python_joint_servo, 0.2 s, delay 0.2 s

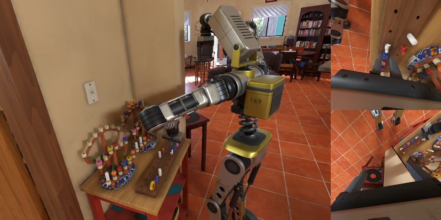R joints 151 27 -108 93 -36 101 -118, 327 -97 1329, 0 0 -100, 0 100 0, 110. L joints 63 76 -106 131 43 -44 5, 313 234 855, 28 -25 -93, 89 43 16, 20. Torso joints 477. Base. Camera -334 864 1456, 68 -62 -38, -69 -72 -6
right.servo_j([2.642, 0.469, -1.888, 1.624, -0.630, 1.758, -2.054])
right.gripper.move(0.110)
left.servo_j([1.105, 1.327, -1.853, 2.281, 0.754, -0.775, 0.084])
left.gripper.move(0.020)
torso.move(0.477)
base.move(0.000, 0.000, 0.000)

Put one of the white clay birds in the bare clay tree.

right.servo_j([2.643, 0.470, -1.887, 1.625, -0.630, 1.758, -2.053])
left.servo_j([1.017, 1.248, -1.867, 2.151, 0.663, -0.689, 0.126])
